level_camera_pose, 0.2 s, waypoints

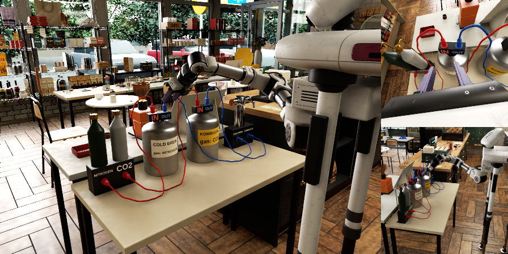R -91 235 1199, -52 70 49, 69 1 72, 46. Base. Camera 614, 0 29 96, 100 1 0
R477559550448570549569501572046 B500500500

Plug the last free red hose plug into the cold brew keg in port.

R483556543452574548571501570086 B501500500
